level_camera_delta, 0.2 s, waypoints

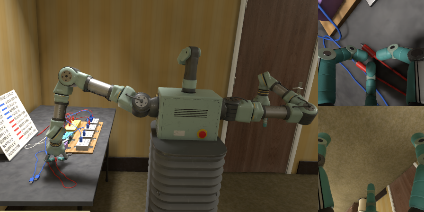R 610 445 1407, 0 100 0, -9 0 100, 142, tips 0 -82 147, 71 41 147, -71 41 147. L -520 702 1269, -22 86 46, 97 26 -2, 16, tips 0 19 131, 13 -7 130, -13 -7 130. Base. Camera 719, 2 27 96, 100 -7 0

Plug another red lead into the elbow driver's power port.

R500500500 L501504498500500500508t500501501i505497503m495497503 B500500500
